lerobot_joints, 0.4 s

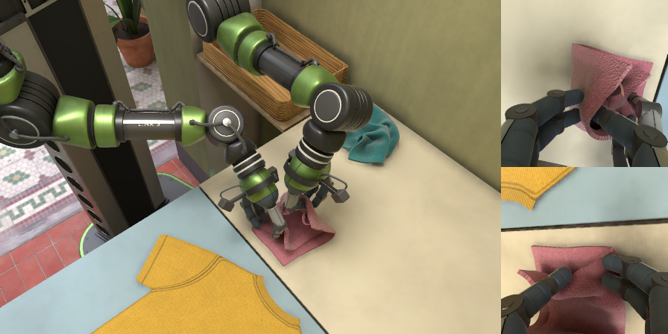R joints -38 -3 87 -56 -59 -103, 487 -45 27, 30 -10 -95, -90 30 -31, 31, tips 0 -23 145, 12 26 145, -12 26 145. L joints -20 19 78 32 -95 95, 542 8 102, 5 13 -99, -32 -94 -14, 0, tips 0 8 143, 12 -9 145, -12 -9 145. Torso joints 746. Base. Camera 683 -412 776, -33 51 -79, 84 54 0
{"right_j1.pos": -38.4, "right_j2.pos": -3.2, "right_j3.pos": 86.9, "right_j4.pos": -56.5, "right_j5.pos": -58.8, "right_j6.pos": -102.7, "right_grip.pos": 25, "right_thumb_x.pos": 0.0, "right_thumb_y.pos": -22.5, "right_thumb_z.pos": 145.5, "right_index_x.pos": 11.5, "right_index_y.pos": 26.4, "right_index_z.pos": 145.2, "right_middle_x.pos": -11.5, "right_middle_y.pos": 25.7, "right_middle_z.pos": 145.5, "left_j1.pos": -20.5, "left_j2.pos": 19.3, "left_j3.pos": 77.9, "left_j4.pos": 32.0, "left_j5.pos": -94.9, "left_j6.pos": 95.1, "left_grip.pos": 0, "left_thumb_x.pos": 0.0, "left_thumb_y.pos": 8.3, "left_thumb_z.pos": 142.6, "left_index_x.pos": 11.5, "left_index_y.pos": -9.3, "left_index_z.pos": 145.2, "left_middle_x.pos": -11.5, "left_middle_y.pos": -8.7, "left_middle_z.pos": 144.8, "t1.pos": 745.7, "forward.pos": 0.0, "left.pos": 0.0, "turn_left.pos": 0.0}

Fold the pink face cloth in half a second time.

{"right_j1.pos": -38.5, "right_j2.pos": -3.3, "right_j3.pos": 86.5, "right_j4.pos": -56.8, "right_j5.pos": -58.7, "right_j6.pos": -102.3, "right_grip.pos": 15, "right_thumb_x.pos": 0.0, "right_thumb_y.pos": -14.8, "right_thumb_z.pos": 143.4, "right_index_x.pos": 11.5, "right_index_y.pos": 22.8, "right_index_z.pos": 145.2, "right_middle_x.pos": -11.5, "right_middle_y.pos": 21.1, "right_middle_z.pos": 145.5, "left_j1.pos": -20.4, "left_j2.pos": 19.3, "left_j3.pos": 77.8, "left_j4.pos": 32.0, "left_j5.pos": -94.9, "left_j6.pos": 95.1, "left_grip.pos": 0, "left_thumb_x.pos": 0.0, "left_thumb_y.pos": 1.7, "left_thumb_z.pos": 139.7, "left_index_x.pos": 11.5, "left_index_y.pos": -3.7, "left_index_z.pos": 142.9, "left_middle_x.pos": -11.5, "left_middle_y.pos": -3.3, "left_middle_z.pos": 142.6, "t1.pos": 745.5, "forward.pos": 0.0, "left.pos": -0.2, "turn_left.pos": 0.0}
